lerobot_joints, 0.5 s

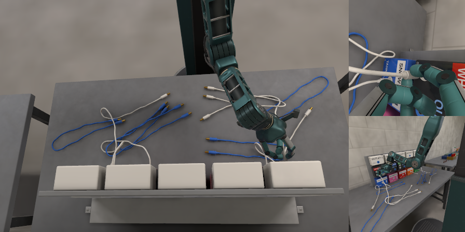R joints -14 16 92 36 -100 22, 538 224 925, 60 46 -66, 80 -35 49, 21, tips 0 29 106, 12 7 152, -11 6 152. Torso joints 745. Base. Camera 685 -52 1799, -33 -10 -94, 2 99 -11
{"j1.pos": -13.9, "j2.pos": 16.2, "j3.pos": 92.4, "j4.pos": 35.6, "j5.pos": -100.4, "j6.pos": 22.2, "grip.pos": 14, "thumb_x.pos": 0.0, "thumb_y.pos": 29.5, "thumb_z.pos": 106.4, "index_x.pos": 12.4, "index_y.pos": 7.1, "index_z.pos": 152.5, "middle_x.pos": -11.0, "middle_y.pos": 6.4, "middle_z.pos": 152.1, "t1.pos": 745.1, "forward.pos": 0.0, "left.pos": 0.0, "turn_left.pos": 0.0}

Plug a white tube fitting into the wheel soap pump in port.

{"j1.pos": -13.5, "j2.pos": 17.8, "j3.pos": 90.0, "j4.pos": 35.4, "j5.pos": -99.8, "j6.pos": 21.3, "grip.pos": 4, "thumb_x.pos": 0.0, "thumb_y.pos": 29.3, "thumb_z.pos": 106.4, "index_x.pos": -8.0, "index_y.pos": -4.5, "index_z.pos": 139.9, "middle_x.pos": 8.2, "middle_y.pos": -4.7, "middle_z.pos": 140.2, "t1.pos": 745.1, "forward.pos": 0.1, "left.pos": 0.0, "turn_left.pos": 0.0}
